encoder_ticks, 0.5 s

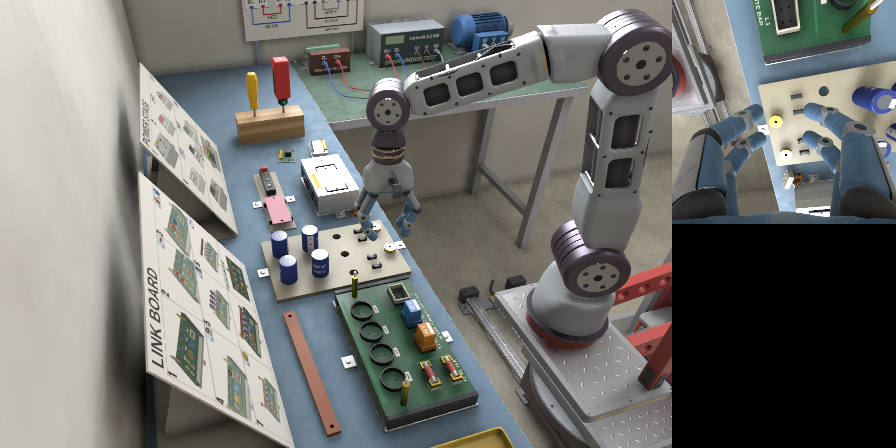R joints 22 3 108 6 71 -16, 712 -133 87, -1 11 -99, 99 -15 -2, 44, tips 18 -30 147, 18 30 147, -18 30 146, -18 -30 147. Torso joints 148. Base. Camera 1037 591 715, -23 -75 -62, -96 29 0
2300,2088,3280,2119,2856,1867,44,18,-30,147,18,30,147,-18,30,146,-18,-30,147,148,0,0,2048

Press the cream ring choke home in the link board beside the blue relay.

2412,2218,3143,2062,3019,1297,44,18,-30,147,18,30,147,-18,31,146,-18,-31,147,148,0,0,2048
